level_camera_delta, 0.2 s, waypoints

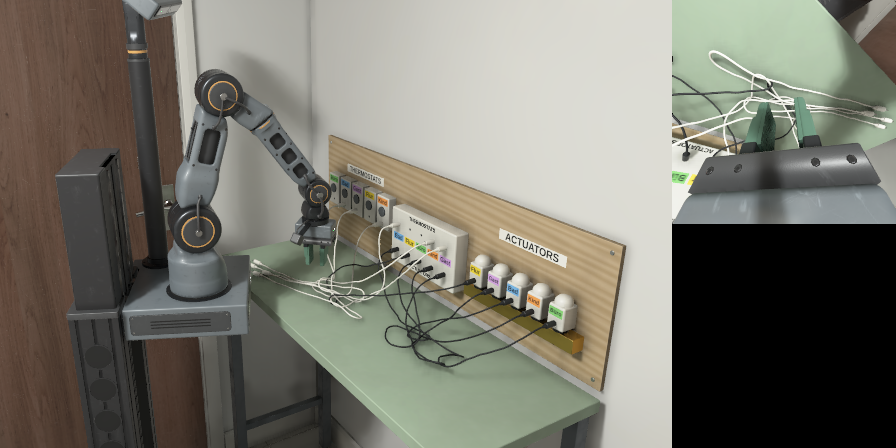R -52 693 1601, 1 100 2, -97 0 26, 27. Base. Camera 837, 0 35 94, 100 0 0

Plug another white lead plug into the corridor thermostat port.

R464515555501476500500 B500500500
